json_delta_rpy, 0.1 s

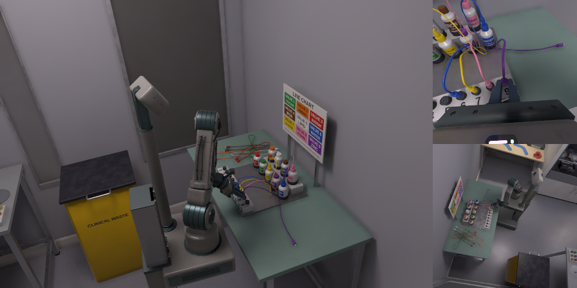R 321 257 115, 70 -11 -70, -15 -99 1, 12. Base. Camera -50 -1080 1295, 16 83 -53, 97 -24 -9

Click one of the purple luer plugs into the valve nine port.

{"arm": {"position": {"x": 2.1, "y": -1.4, "z": -0.1}, "grip": 0.00}}
